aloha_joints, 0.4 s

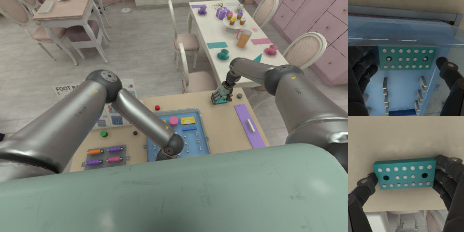R joints 70 32 -110 39 -57 12 11, 609 -410 18, 0 1 -100, -4 100 1, 86, tips 0 -53 145, 23 50 146, 0 50 147, -23 50 146. L joints 75 -7 -130 117 -68 -26 125, 207 35 52, 0 12 -99, -1 99 12, 97, tips 0 58 145, 23 -56 146, 0 -56 146, -23 -55 146. Torso joints 854. Base. Camera 119 -10 782, 46 -6 -88, -12 -99 0
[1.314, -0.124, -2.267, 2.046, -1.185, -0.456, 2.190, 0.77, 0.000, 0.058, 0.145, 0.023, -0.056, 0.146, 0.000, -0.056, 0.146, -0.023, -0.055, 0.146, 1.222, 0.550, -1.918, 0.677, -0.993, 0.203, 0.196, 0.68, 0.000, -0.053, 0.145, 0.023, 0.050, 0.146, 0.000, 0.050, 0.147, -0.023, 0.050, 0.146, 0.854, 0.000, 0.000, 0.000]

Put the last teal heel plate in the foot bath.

[1.356, -0.126, -2.221, 2.105, -1.230, -0.421, 2.243, 0.75, 0.000, 0.057, 0.145, 0.023, -0.055, 0.146, 0.000, -0.055, 0.146, -0.023, -0.055, 0.147, 1.292, 0.695, -1.851, 0.979, -1.065, 0.071, 0.294, 0.56, 0.000, -0.039, 0.145, 0.023, 0.042, 0.146, 0.000, 0.041, 0.147, -0.023, 0.041, 0.147, 0.854, 0.000, 0.000, 0.000]
